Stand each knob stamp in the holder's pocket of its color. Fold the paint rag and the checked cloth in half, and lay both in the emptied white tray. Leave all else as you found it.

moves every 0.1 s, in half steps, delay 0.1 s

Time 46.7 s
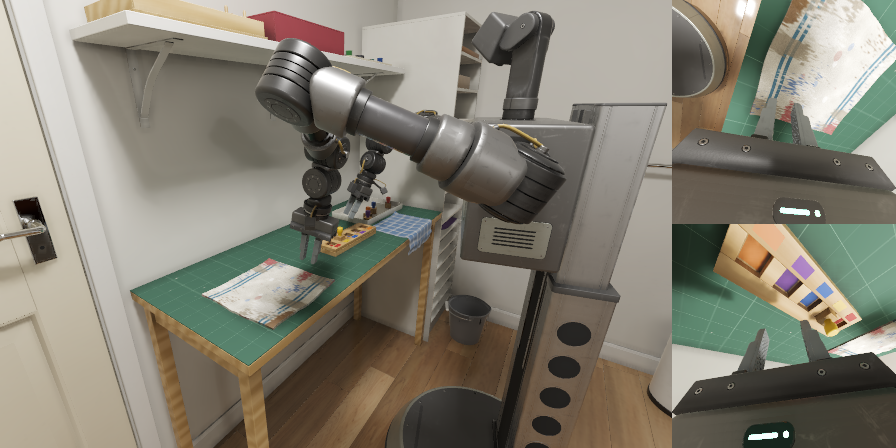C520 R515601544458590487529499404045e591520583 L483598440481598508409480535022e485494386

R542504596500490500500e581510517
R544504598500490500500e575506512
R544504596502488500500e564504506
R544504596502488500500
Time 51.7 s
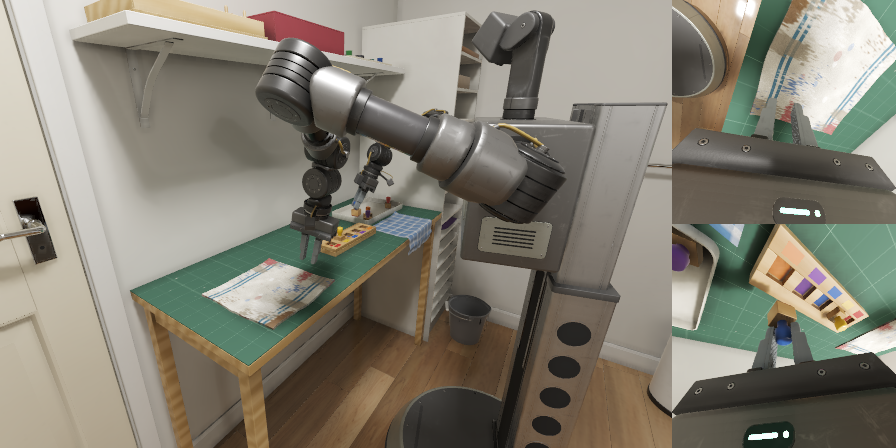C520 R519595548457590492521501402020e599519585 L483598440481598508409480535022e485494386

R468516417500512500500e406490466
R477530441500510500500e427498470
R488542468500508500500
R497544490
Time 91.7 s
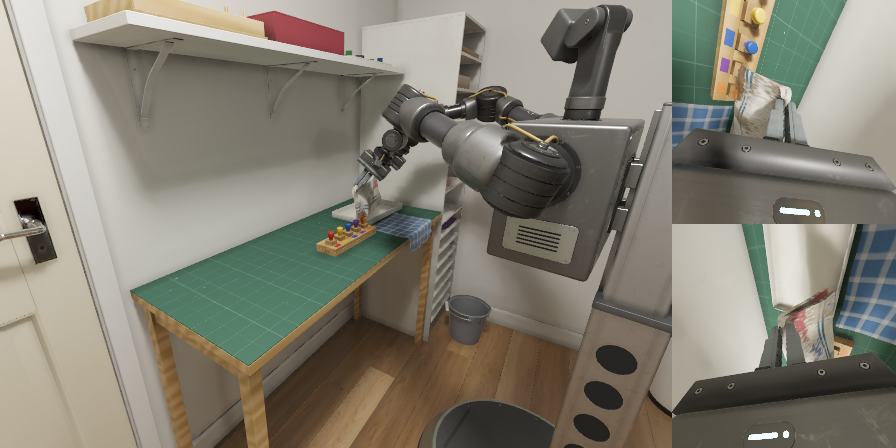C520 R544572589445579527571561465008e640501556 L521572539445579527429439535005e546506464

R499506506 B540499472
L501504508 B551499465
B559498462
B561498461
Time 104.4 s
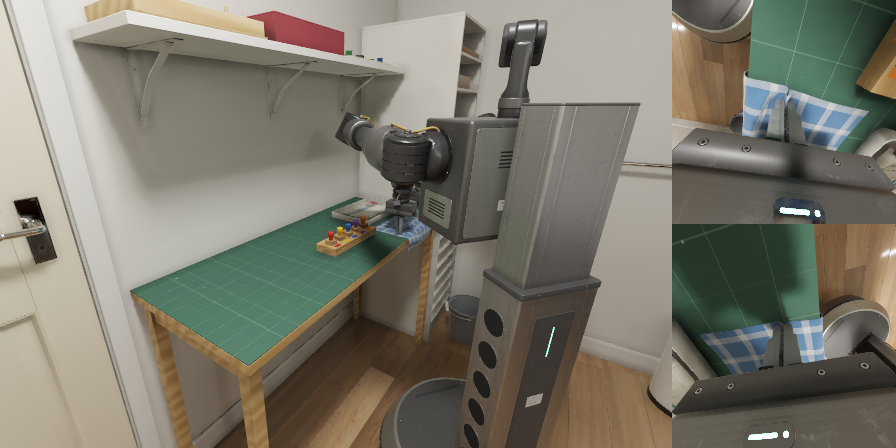C520 R597622594500600500582500442002e642525562 L565622549500600500418500557003e517522528

R500476500502500502500 L500476498
R500458502505500507500 L500458500505500507500
R500446502509500511500 L496446501507500511500
R496434503512500516500 L496434501510502515500
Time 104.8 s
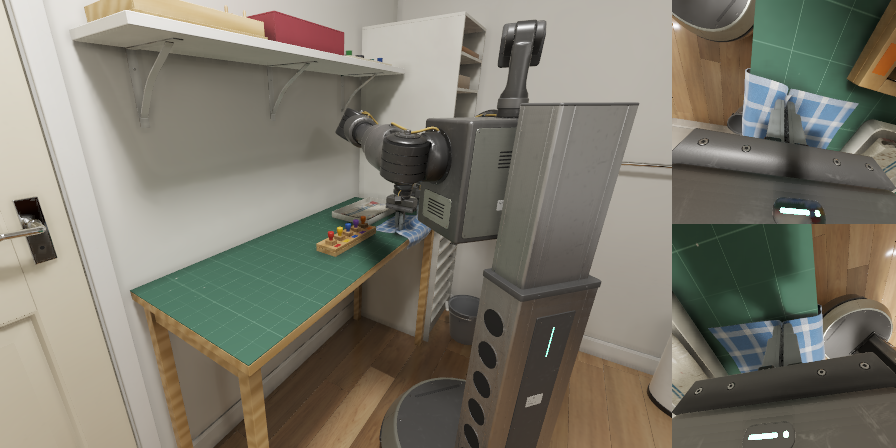C520 R597617594497600502582504442002e645521562 L565617549497600503418496557003e518518527

R493422505515500522500 L491422505515500522500e539428493
R489414509517500526500 L489414507519500527500e558408487
R489410509518500529500 L489410507518500529500e571398479
R489408509520500529500 L491410507518500529500e580398472
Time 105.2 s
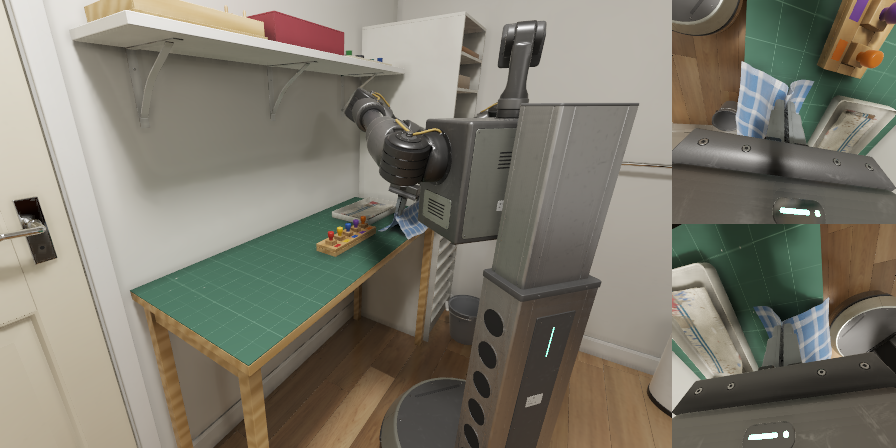C520 R595600596481597513579523444002e659512563 L563600550481597514421477556003e525504526

R491410507520500529500 L489410507520500531500e585404465
R491414505520500531500 L491414505520500531500e584418462
R496420503520500531500 L494420503520500531500e588428457
R498432504519500527500 L498432502519500527500e582442458
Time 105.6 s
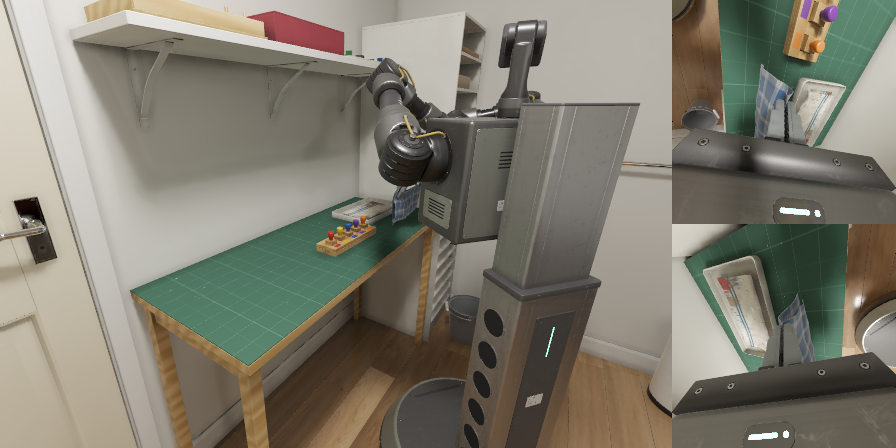C520 R593582597461588527572547449002e675505561 L561582552462588527428453551003e541484519

R498448502516500520500 L498448500514500520500e563462468
R498472500508500513500 L498470500508500513500
hold
R498500502
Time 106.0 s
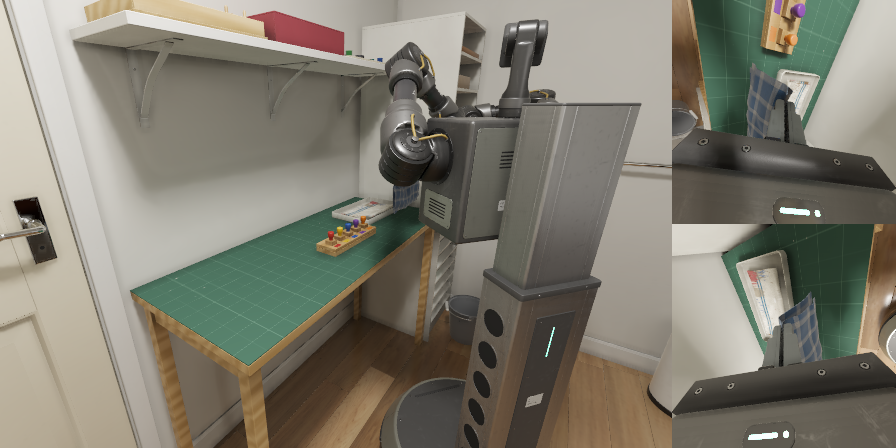C520 R593573597451580535565560454002e685503559 L561573552451580535435439546003e554475512

hold
hold
R502498498502500500500
hold
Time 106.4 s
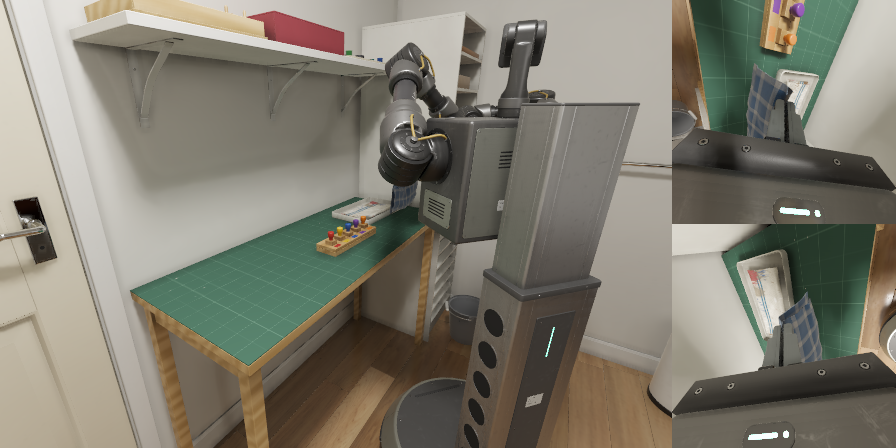C520 R593573597451580534565560454002e686503559 L561573552451580535435439546003e555475512

R500500500 L500500498
hold
hold
hold
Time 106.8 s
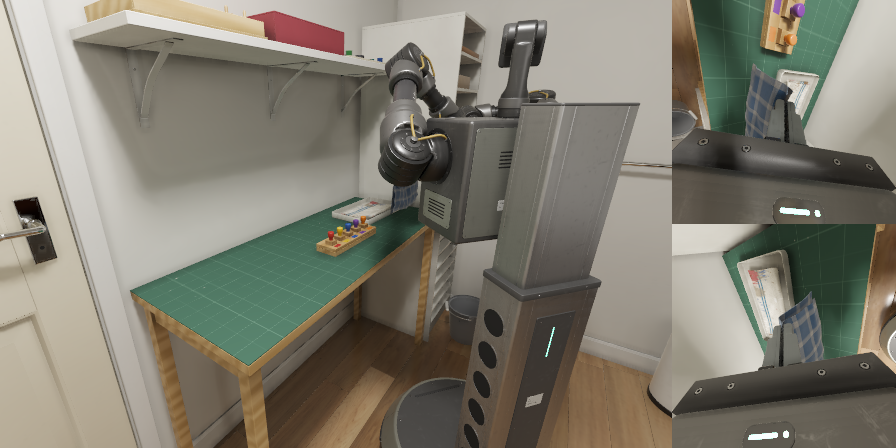C520 R593573597450580535565561454002e686503559 L561573552451580535435439546003e555475512

R500500500
hold
hold
Le486516512
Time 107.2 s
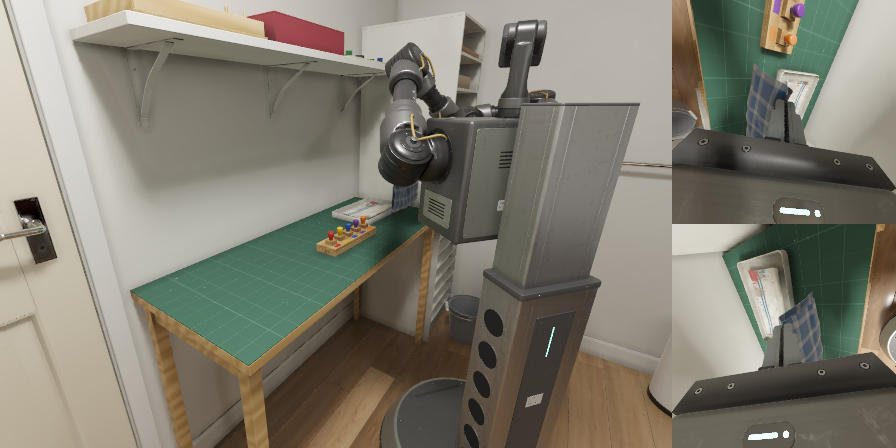C520 R593573597450580535565561454002e686503559 L561573552451580535435439546003e555475512

Le473530523
hold
Le491514511
hold
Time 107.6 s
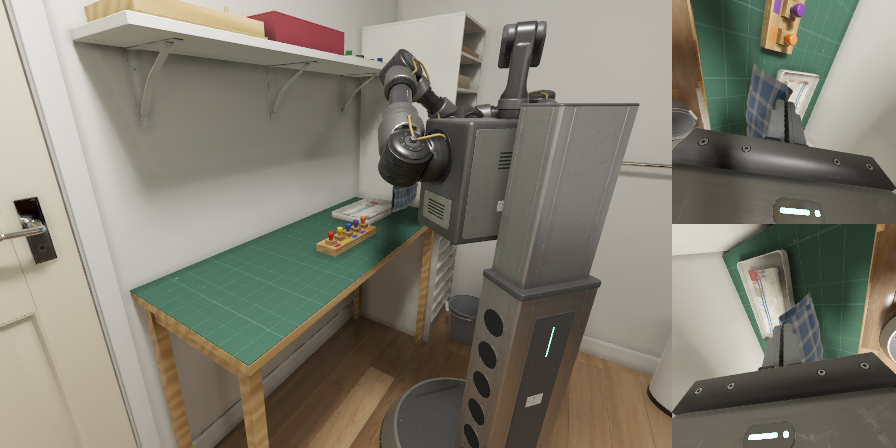C520 R593573597450580535565561454002e686504559 L561573552451580535435440546003e551479515

hold
hold
hold
B501500502
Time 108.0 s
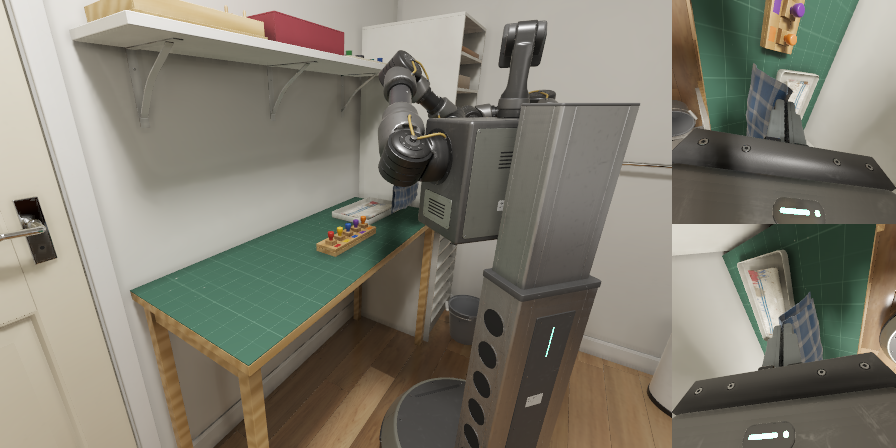C520 R593573597450580535565561454002e686503559 L561573552451580535435439546003e551480516

B505500513
B512500529
R494502503 L494502501 B519501544
R489504505 B524501552
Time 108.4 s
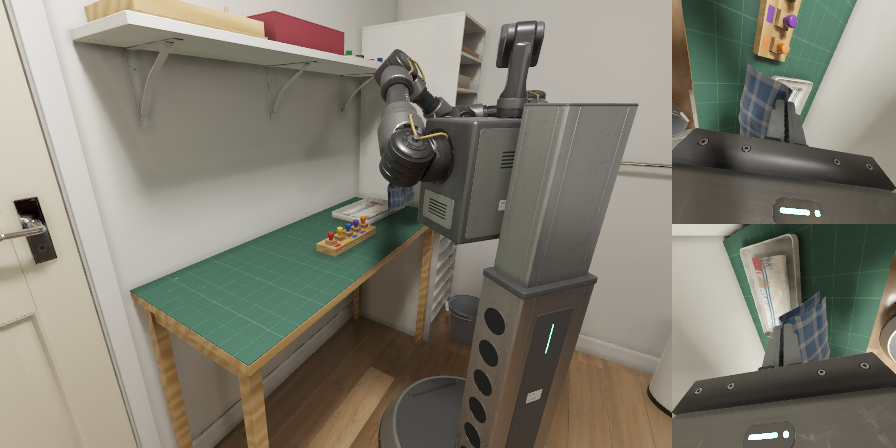C520 R581572598448579531568561459002e679503565 L553572551448579532432439541003e546480515

B526501553
L500500498500498500500 B526501553
R504496497 B522500547
B516500535
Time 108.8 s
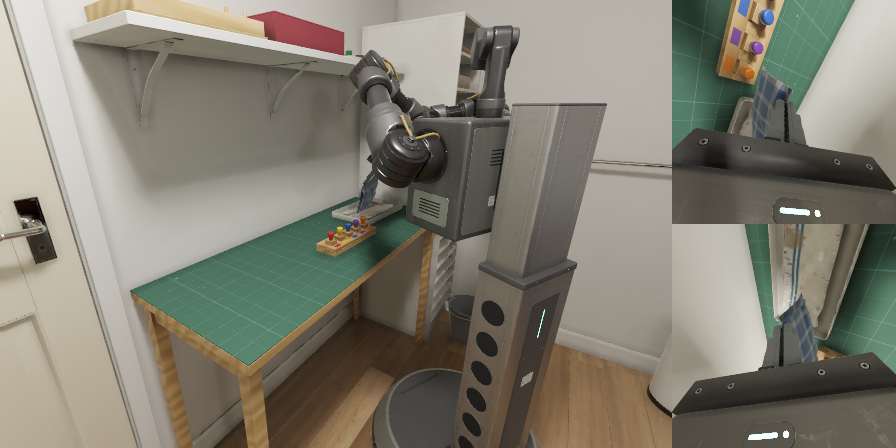C520 R547573601443580521574560472002e650503586 L528573550443580521425439528003e529480512

B509500520
R506496499 L504498499
R508496499 L506498499
hold
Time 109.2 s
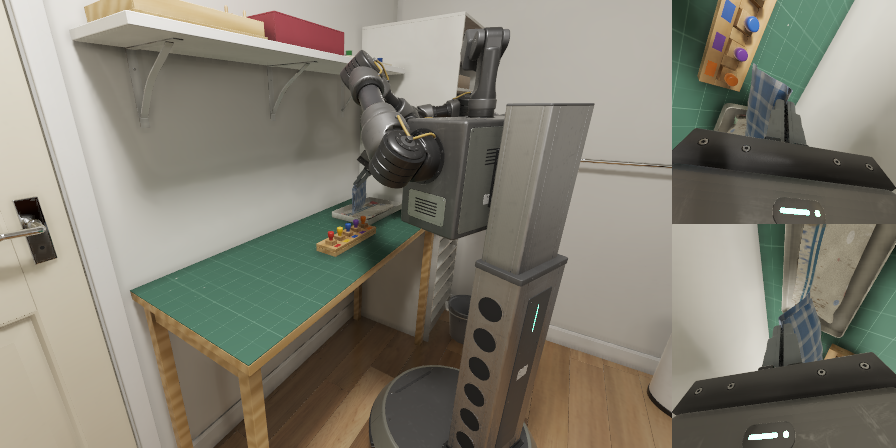C520 R538573602443580519576560475002e638503593 L521573549443580519424440525003e522480512

hold
hold
hold
hold
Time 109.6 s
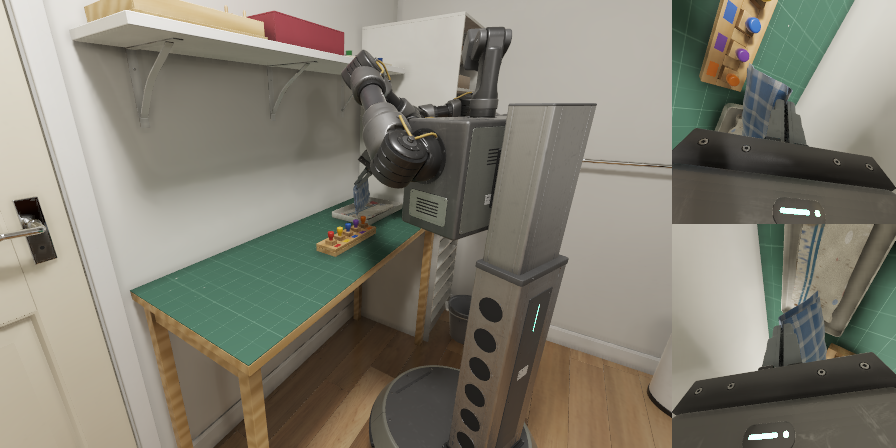C520 R538573601442580519576561475002e639503593 L521573549442580518424439524003e523480511

hold
hold
hold
hold
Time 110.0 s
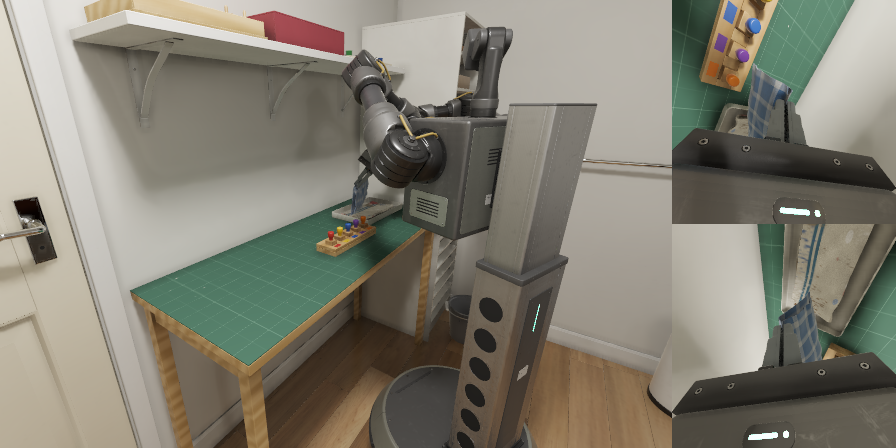C520 R538573601442579519576561476002e638503593 L522573548442580518424439524003e522480511

hold
hold
hold
hold
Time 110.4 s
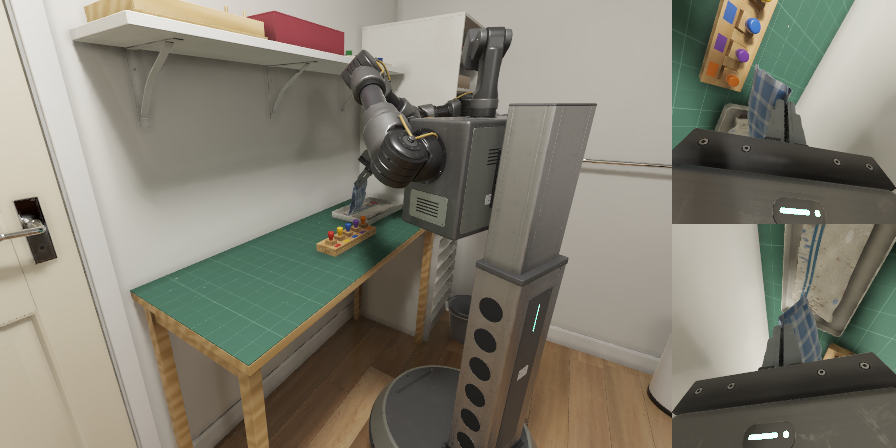C520 R538573601442579518576561476002e638503593 L522573548442580518424439524003e522480511

hold
R503500521500504500500 L495500524500504500500e515490496
R506502543500510500500 L491502551500510500500e529486496
R512504562500514500500 L488502575500514500500e524498503
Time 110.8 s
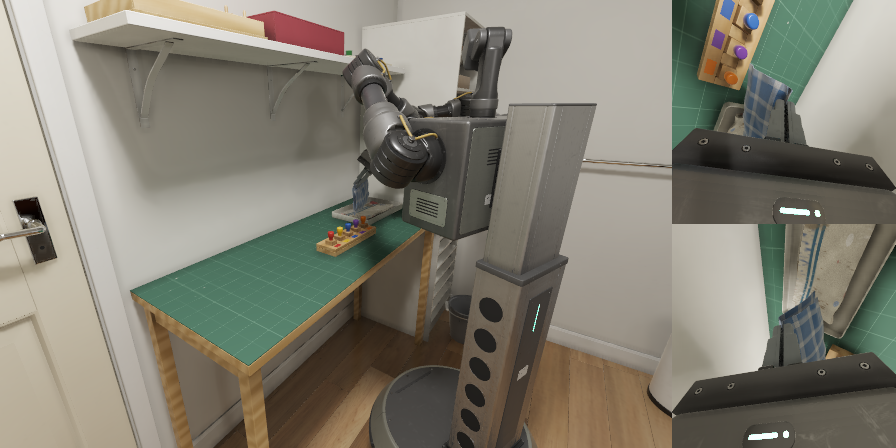C520 R539573604443580520575561474002e639504593 L521573552443580519425439526003e523479511

R513504574500516500500 L487504587500516500500e511514511
R512504578500516500500 L484504593500516500500
R512506578502516500500 L484504595502516500500
R512504576502516500500 L486502595502518500500
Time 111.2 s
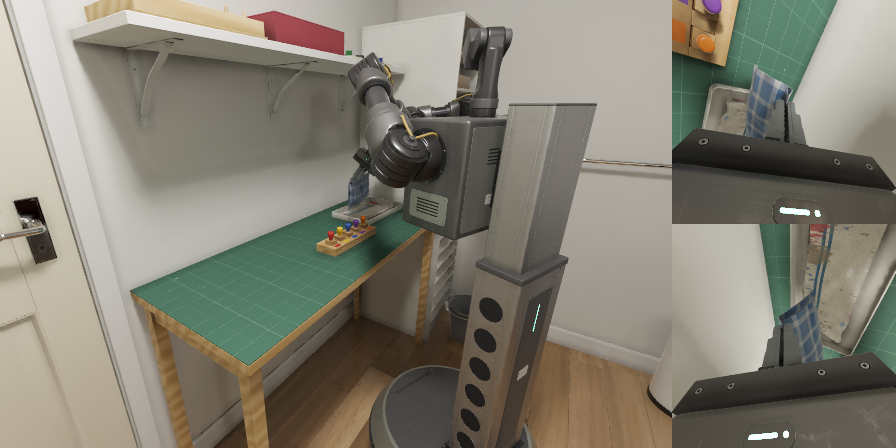C520 R541574619445580525572560466002e639505593 L518574569445580525428440534003e527481513

R512502576502516500500 L486502593502518500500e493544523
R512504576500516500500 L484502593502518500500e487554524
R512506576500516500500 L484504593500518500500e488564527
R512510576500518500500 L484508593500518500500e501566526
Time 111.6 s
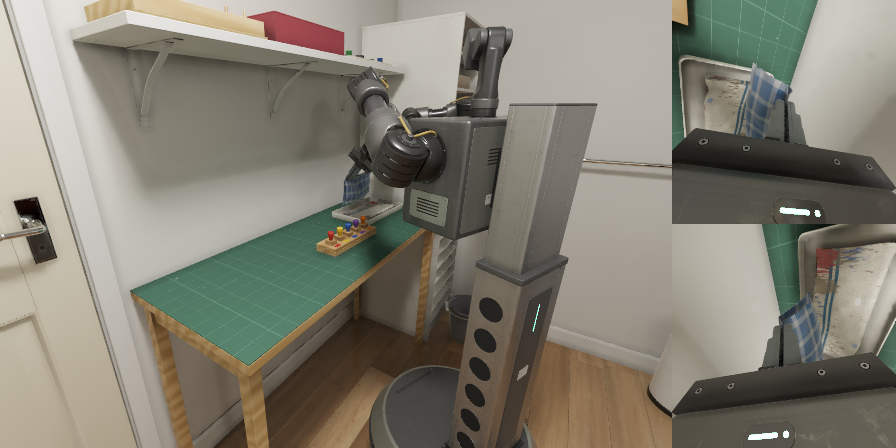C520 R544575635448580532568560458002e638508594 L515575588448580532432440542003e526490518

R513514570502516500500 L485516587502516500500e509568527
R511534554502512500500 L490534565502512500500e505574525
R508552531500508500500 L495550540502508500500e499568520
R507562511498504498500 L502564516500504498500e494562515
